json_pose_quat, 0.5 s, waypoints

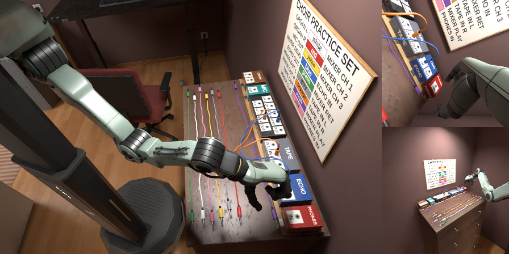R -19 -759 141, -30 -39 -87, 64 -76 12, 46, tips 19 12 147, 20 100 148, 8 52 90, -13 49 80. Base. Camera -319 -712 797, 57 32 -76, 36 -92 -12
{"arm": {"position": [-0.019, -0.759, 0.141], "rotation": [0.138, 0.914, 0.320, -0.210], "gripper": 0.046, "thumb": [0.019, 0.012, 0.147], "index": [0.020, 0.100, 0.148], "middle": [0.008, 0.052, 0.090], "ring": [-0.013, 0.049, 0.080]}, "base": [0.000, 0.000, 0.000]}

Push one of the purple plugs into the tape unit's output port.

{"arm": {"position": [-0.034, -0.740, 0.074], "rotation": [0.163, 0.826, 0.384, -0.379], "ring": [-0.013, 0.049, 0.079]}}
